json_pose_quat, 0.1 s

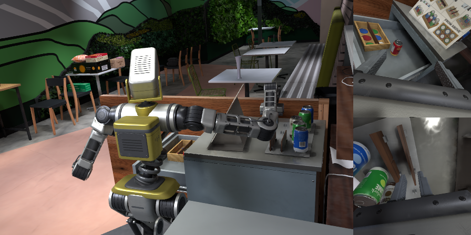R 447 -499 354, 18 -2 -98, 9 100 -1, 26. L 337 229 321, 60 -73 -33, -69 -68 25, 110. Base. Camera -1159 -650 950, 87 37 -31, 36 -93 -10
{"right": {"position": [0.447, -0.499, 0.354], "rotation": [0.089, 0.043, 0.995, -0.007], "gripper": 0.026}, "left": {"position": [0.337, 0.229, 0.321], "rotation": [0.316, 0.776, -0.246, 0.487], "gripper": 0.110}, "base": [0.000, 0.000, 0.000]}

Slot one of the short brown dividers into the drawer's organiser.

{"right": {"position": [0.448, -0.499, 0.355], "rotation": [0.085, 0.043, 0.995, -0.005]}}
